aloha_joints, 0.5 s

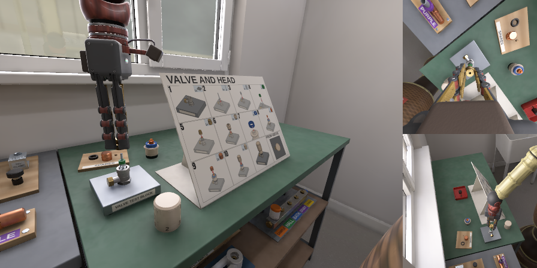R joints 21 19 33 91 1 37 -56, 553 -202 914, 0 1 -100, 56 -83 -1, 23. Torso joints 249. Base. Camera 241 48 1046, 42 -85 -31, -89 -45 4
[0.372, 0.329, 0.573, 1.589, 0.011, 0.651, -0.973, 0.17, 0.249, 0.000, 0.000, 0.000]

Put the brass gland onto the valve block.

[0.372, 0.338, 0.578, 1.585, 0.010, 0.641, -0.971, 0.08, 0.249, 0.000, 0.000, 0.000]
